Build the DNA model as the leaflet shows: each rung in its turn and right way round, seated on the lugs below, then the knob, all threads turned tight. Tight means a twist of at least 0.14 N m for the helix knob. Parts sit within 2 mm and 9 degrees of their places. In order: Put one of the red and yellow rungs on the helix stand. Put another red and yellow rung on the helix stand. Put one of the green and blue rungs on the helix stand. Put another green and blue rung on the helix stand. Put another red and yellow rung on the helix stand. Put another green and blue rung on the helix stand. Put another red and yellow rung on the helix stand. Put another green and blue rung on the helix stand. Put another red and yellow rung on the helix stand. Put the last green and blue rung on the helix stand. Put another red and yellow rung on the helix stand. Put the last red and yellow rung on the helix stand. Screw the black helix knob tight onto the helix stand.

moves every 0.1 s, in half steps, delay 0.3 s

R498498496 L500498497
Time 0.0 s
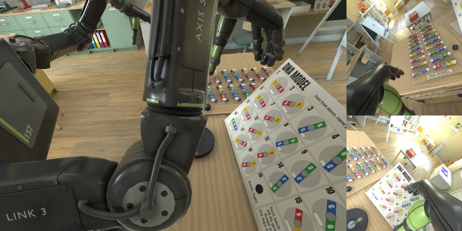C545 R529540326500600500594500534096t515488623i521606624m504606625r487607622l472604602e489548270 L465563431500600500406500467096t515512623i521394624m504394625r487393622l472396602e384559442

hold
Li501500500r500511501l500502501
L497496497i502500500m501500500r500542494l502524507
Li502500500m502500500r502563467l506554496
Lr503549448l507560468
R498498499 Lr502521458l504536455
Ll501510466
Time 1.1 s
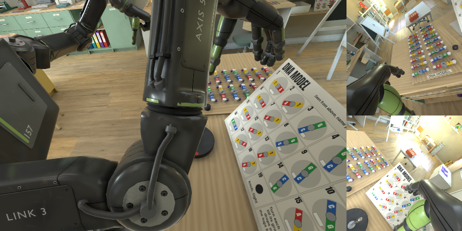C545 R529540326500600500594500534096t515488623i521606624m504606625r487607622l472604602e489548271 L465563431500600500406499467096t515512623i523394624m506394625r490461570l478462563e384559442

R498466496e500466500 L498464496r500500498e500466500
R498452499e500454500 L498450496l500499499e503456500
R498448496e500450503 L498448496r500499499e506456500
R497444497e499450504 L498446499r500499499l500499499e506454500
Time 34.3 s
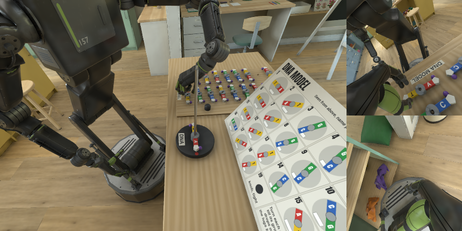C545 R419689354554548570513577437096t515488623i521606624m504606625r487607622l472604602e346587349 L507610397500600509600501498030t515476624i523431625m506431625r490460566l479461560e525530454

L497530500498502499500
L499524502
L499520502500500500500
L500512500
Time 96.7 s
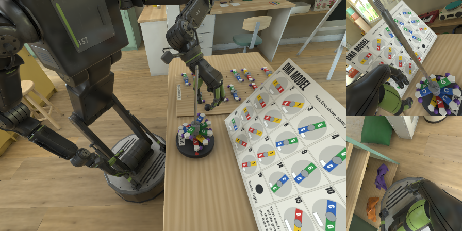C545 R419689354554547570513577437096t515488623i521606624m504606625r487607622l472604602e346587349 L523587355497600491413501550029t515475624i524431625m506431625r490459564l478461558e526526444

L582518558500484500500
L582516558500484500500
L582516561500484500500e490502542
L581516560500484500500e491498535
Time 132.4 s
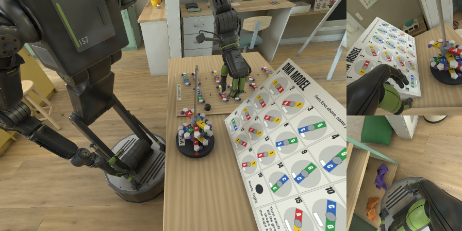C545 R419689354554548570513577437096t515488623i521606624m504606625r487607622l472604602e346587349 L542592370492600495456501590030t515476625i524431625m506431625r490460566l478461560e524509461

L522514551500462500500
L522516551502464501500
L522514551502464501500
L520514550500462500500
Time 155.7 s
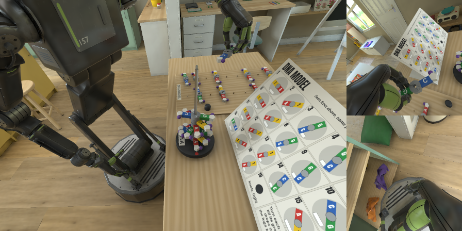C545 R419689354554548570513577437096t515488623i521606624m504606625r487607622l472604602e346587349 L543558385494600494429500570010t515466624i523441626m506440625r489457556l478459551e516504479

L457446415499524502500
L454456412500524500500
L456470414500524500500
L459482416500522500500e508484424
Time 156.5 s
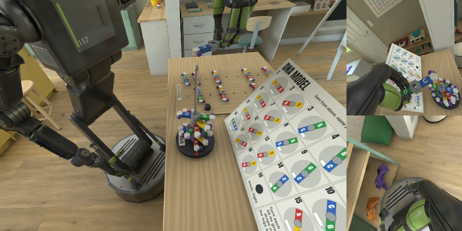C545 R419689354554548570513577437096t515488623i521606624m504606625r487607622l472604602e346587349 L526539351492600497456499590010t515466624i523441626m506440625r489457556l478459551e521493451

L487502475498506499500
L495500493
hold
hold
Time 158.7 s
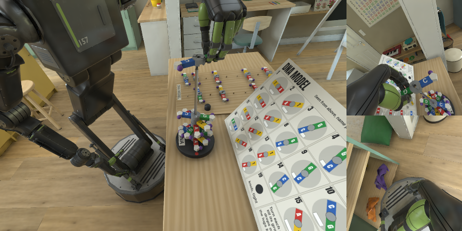C545 R419689354554548570513577437096t515488623i521606624m504606625r487607622l472604602e346587349 L517541339491599495464502593010t515466624i523441626m506440625r489457556l478459551e521493441

L499508504
L500508503
L500508500
L500508500
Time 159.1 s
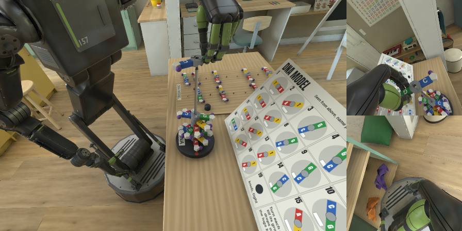C545 R419689354554548570513577437096t515488623i521606624m504606625r487607622l472604602e346587349 L516543341491599494463502593010t515466624i523441626m506440625r489457556l478459551e522494442

L502506501
L500504503
L500502503
L499502502
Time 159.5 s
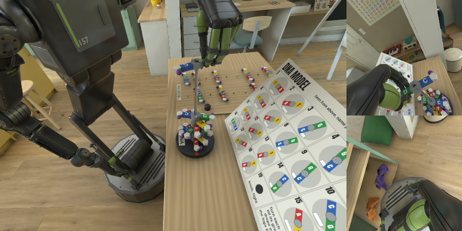C545 R419689354554548570513577437096t515488623i521606624m504606625r487607622l472604602e346587349 L516545341491599494463502593010t515466624i523441626m506440625r489457556l478459551e522495442

hold
L497502497
hold
L497502497
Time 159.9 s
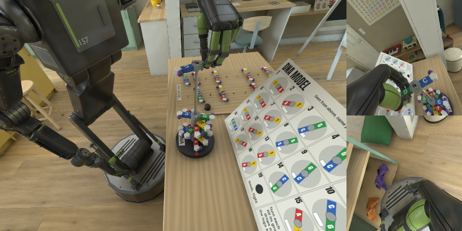C545 R419689354554548570513577437096t515488623i521606624m504606625r487607622l472604602e346587349 L516546341491599494463502593010t515466624i523441626m506440625r489457556l478459551e522495442

L501502498
L502502501
L499500507
L498500509
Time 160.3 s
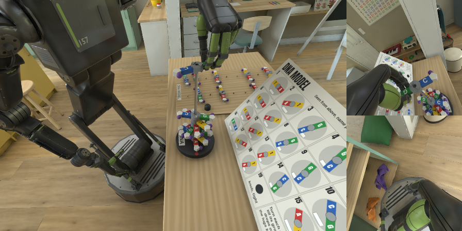C545 R419689354554548570513577437096t515488623i521606624m504606625r487607622l472604602e346587349 L516547340491599494463502593010t515466624i523441626m506440625r489457556l478459551e522495442

L496502507
L497502503
L501502498
L502502494
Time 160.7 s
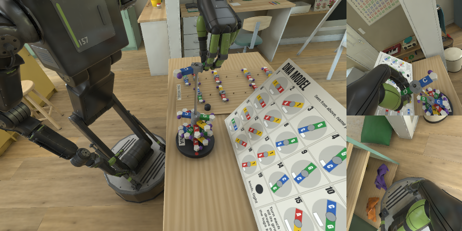C545 R419689354554548570513577437096t515488623i521606624m504606625r487607622l472604602e346587349 L516547341491599494463502593010t515466624i523440626m506440625r489457556l478459551e522496443

L501502496
L500500500
L500502503
L499502504
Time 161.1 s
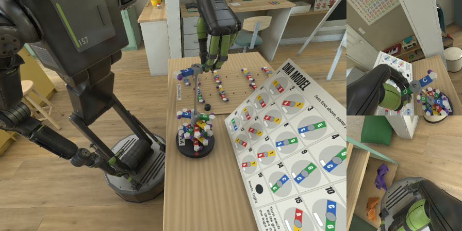C545 R419689354554548570513577437096t515488623i521606624m504606625r487607622l472604602e346587349 L516548340491599494463502593010t515466624i523441626m506440625r489457556l478459551e523496442

hold
hold
L500504500
L500528500e503508497
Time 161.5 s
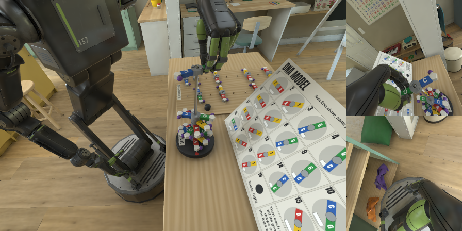C545 R419689354554548570513577437096t515488623i521606624m504606625r487607622l472604602e346587349 L516549341491599494463502593010t515466624i523440626m506440625r489457556l478459551e523497442

L500558500498502499500e505518494
L500582500498506499500
L500596500500506500500
L502598501500506500500t502481493m499508497
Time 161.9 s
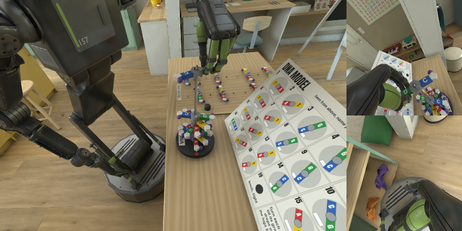C545 R419689354554548570513577437096t515488623i521606624m504606625r487607622l472604602e346587349 L516553341491599494463502593010t515466624i523441626m506440625r489457556l478459551e523498442

L500592500500506500500
L500576500498504499500e505536488
L500558503498502499500e502524491
L500532503e503520500
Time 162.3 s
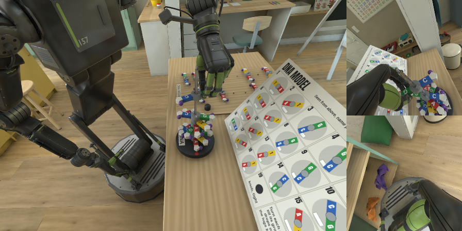C545 R419689354554548570513577437096t515488623i521606624m504606625r487607622l472604602e346587349 L516571340491599494467503594010t515466624i523441626m506440625r489457556l478459551e525507440

L500516503500496500500
L500506503500490500500
L499506504500488500500
L499502504500488500500
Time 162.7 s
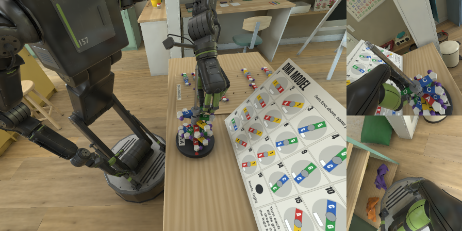C545 R419689354554547570513577437096t515488623i521606624m504606625r487607622l472604602e346587349 L516584340491599494469503595010t515466624i523440626m505440626r489457556l478459551e526513439

L499500504500492500500
L502500501500502500500
L501500498500510500500
L501498498501510498500
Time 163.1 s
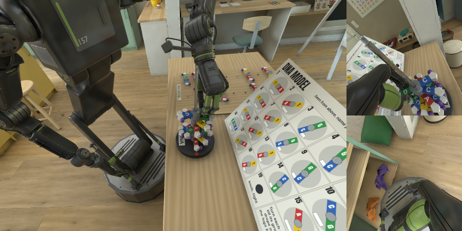C545 R419689354554547570513577437096t515488623i521606624m504606625r487607622l472604602e346586349 L516585341491599493461503592010t515466624i523440626m505440626r489457556l478459551e526515439

hold
L502500501500500500500
hold
Lt501485496i499509497m500506498
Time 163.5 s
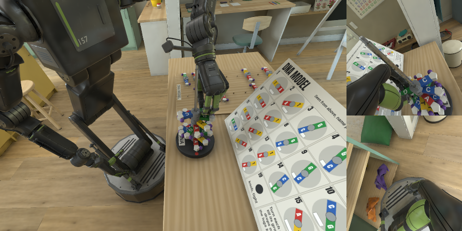C545 R419689354554547570513577437096t515488623i521606624m504606625r487607622l472604602e346586349 L516585341491599494466503594010t515466624i523440626m505440626r489457556l478459551e526515438

Lt500495499i500503499m500502499
Lt500501500i500499500m500499500
Lt500503500i499497500m500497500
Lt500504500i499496500m500496500
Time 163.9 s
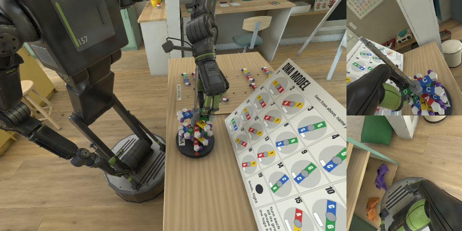C545 R419689354554547570513577437096t515488623i521606624m504606625r487607622l472604602e346586349 L516585341491599494466503594011t515466624i523440626m505440626r489457556l478459551e526515438

L499498502
Li500498500r500501502l500500502
Lr500501504l501503503
L499494502t500504500i501496500m501496500r501503505l501502505
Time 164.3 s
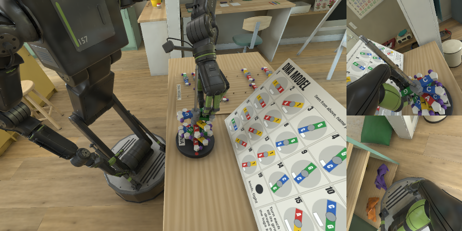C545 R419689354554548570513577437096t515488623i521606624m504606625r487607622l472604602e346586349 L516585341491599494466503594017t515469625i523437626m505437626r489457556l478459551e526515438

L502478501t500505500i501495500m501495500r500501506l500501502
L507462504l500500502
L519452509500492500500r500499503l501500502e497468513
L531452516500482500500r500500502l501500502e495468517
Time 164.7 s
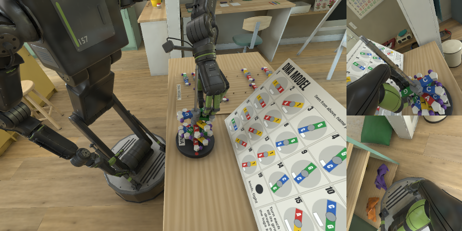C545 R419689354554548570513577437096t515488623i521606624m504606625r487607622l472604602e346586349 L516585341491599494466503594022t515472625i523435626m506434626r490459560l478461555e526515439

L536460532500472500500r500500502l501500502e496478529
L534474546500468500500l500500502e497486540
L522498557502464501500
L507520565502464501500
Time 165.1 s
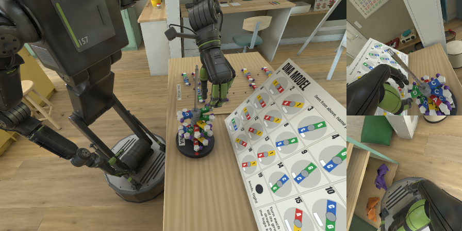C545 R419689354554547570513577437096t515488623i521606624m504606625r487607622l472604602e346587349 L521576342492599493460503592030t515476625i524431626m506430626r490459565l479461557e526509441

L496534571502464501500
L491538577501464498500
L490542579501464498500
L490542579502466501500e492528543
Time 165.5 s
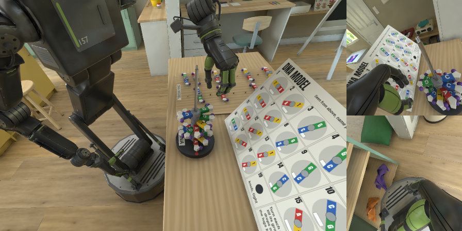C545 R419689354554548570513577437096t515488623i521606624m504606625r487607622l472604602e346587349 L526576356493599492435502576030t515476625i524431626m506430626r490459566l478461559e525510453

L488542577502466501500e491522540
L488542577502464501500
L489540573502464501500
L489542573502464501500
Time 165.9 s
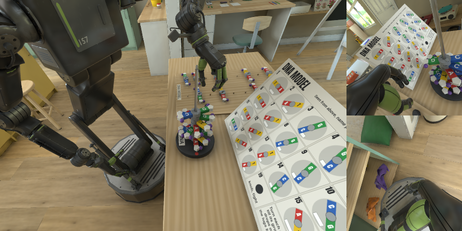C545 R419689354554548570513577437096t515488623i521606624m504606625r487607622l472604602e346587349 L524584370496599491419502559030t515476625i524431626m506430626r490459566l478461559e524515461

L491540571503466500500
L490540569503466500500
L490538563502466501500e490520521
L492538557502466501500
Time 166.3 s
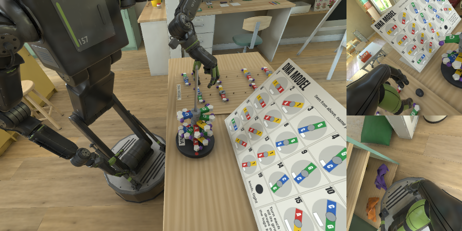C545 R419689354554548570513577437096t515488623i521606624m504606625r487607622l472604602e346586349 L522593387498599490407501535030t515476625i524431626m506430626r490459566l478461559e522521470

L494540556502470501500
L492542554502474501500
L495536546502478501500
L495526530500484500500
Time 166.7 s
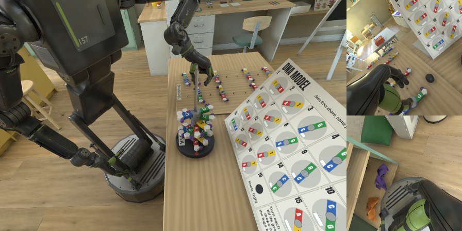C545 R419689354554548570513577437096t515488623i521606624m504606625r487607622l472604602e346586349 L520603402500600491400500508030t515476625i524431626m506430626r490459566l478461559e519528477

L498512514501492498500
L499504504
hold
hold
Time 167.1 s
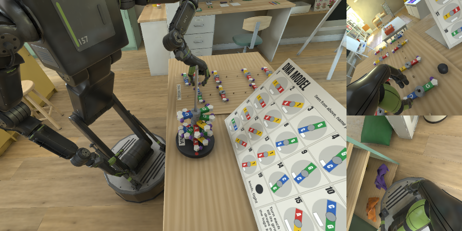C545 R419689354554548570513577437096t515488623i521606624m504606625r487607622l472604602e346586349 L520609410500600491400500494030t515476625i524431626m506430626r490459566l478461559e517531479

hold
hold
L500498497
L500498494
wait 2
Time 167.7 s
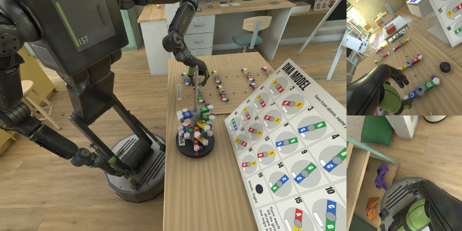C545 R419689354554548570513577437096t515488623i521606624m504606625r487607622l472604602e346586349 L519610411501600492400500493030t515476625i524431626m506430626r490459566l478461559e517531479

hold
L500516500
L502534501
L500536500e503516487
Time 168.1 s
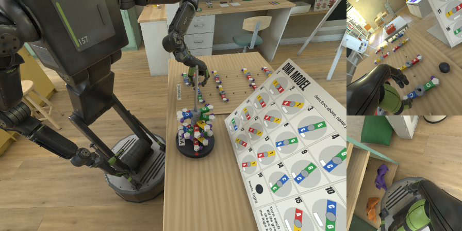C545 R419689354554548570513577437096t515488623i521606624m504606625r487607622l472604602e346586349 L519610410501600492400500493030t515476625i524431626m506430626r490459566l478461559e517531479

L500530500e505510488
L500526500
L498522499
L498512499
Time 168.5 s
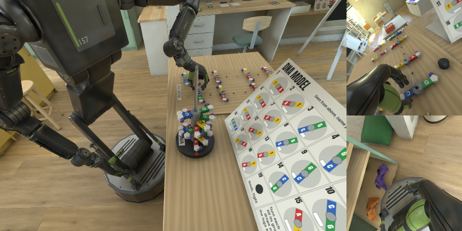C545 R419689354554548570513577437096t515488623i521606624m504606625r487607622l472604602e346587349 L520616411501600492400500493030t515476625i524431626m506430626r490459566l478461559e518534477

hold
hold
Lt500492500i500508500m500506500
Lt500496499i500504499m500502499
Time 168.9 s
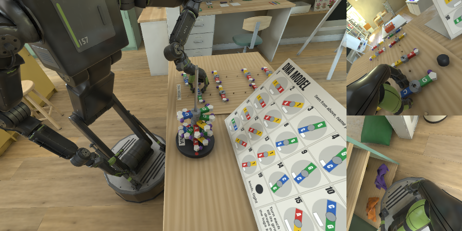C545 R419689354554548570513577437096t515488623i521606624m504606625r487607622l472604602e346587349 L520620411501600492400500493030t515476625i524431626m506431625r490459566l478461559e518536476

Lt501490497i499506498m500505498r500500499l501500499
Lt501483495i499508497m499508497r500500497l501500497
Lt502480494i499510498m499511497
Li499509498r500500497l501500497
L500496500r500500497
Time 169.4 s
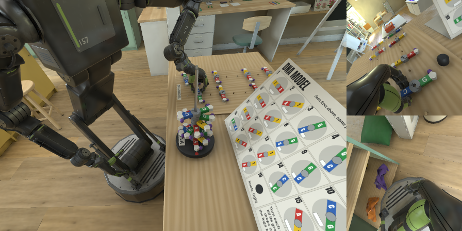C545 R419689354554548570513577437096t515488623i521606624m504606625r487607622l472604602e346587349 L519620411501600492400500493019t515469624i524436625m506434624r490459566l479461559e518536476

L500482500t502484494i498510497m500508497l500499498
L501464498t502483494r500500497l500500498
L501442493l500500498
L499424486499502502500r500499497l500499498e499464513
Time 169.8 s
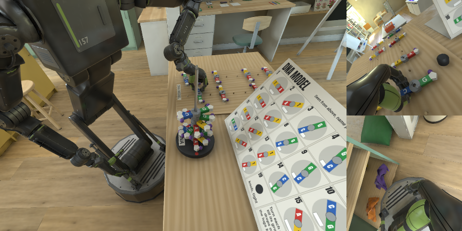C545 R419689354554548570513577437096t515488623i521606624m504606625r487607622l472604602e346587349 L519620411501600492400500493011t516465623i524439625m506438624r490460561l479461555e518535476

L498410472499512502500e503452503
L498406456500520500500
L499408446500524500500r500499498l500499499
L499410443502526501500
